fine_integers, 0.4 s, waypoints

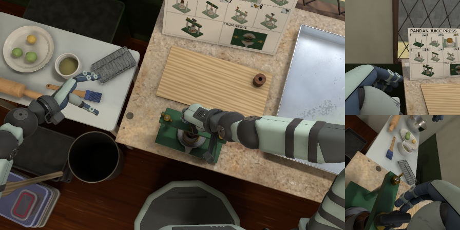R 400 5 195, -5 -5 -100, 64 77 -7, 32, tips 12 17 104, 19 62 105, 6 61 105, -8 34 56. L 472 271 272, 0 -77 -64, -100 0 1, 81, tips 13 10 103, 18 -89 104, 3 -89 105, -11 -90 102. Base. Camera 225 72 1093, 22 -1 -98, -2 -100 0
40006,494,19518,-10579,-29204,988,3197,1215,1692,10419,1949,6156,10533,558,6143,10519,-816,3376,5580,47223,27115,27163,16987,-16902,7946,8060,1263,1030,10331,1774,-8900,10427,333,-8948,10526,-1055,-9014,10208,0,0,0

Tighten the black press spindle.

40141,659,19500,-14055,-27664,934,3262,1228,1674,10421,1946,6163,10531,554,6200,10495,-814,3376,5591,47179,27169,27158,16987,-16902,7943,8060,1260,1027,10332,1776,-8898,10428,332,-8947,10526,-1057,-9014,10208,-20,28,3
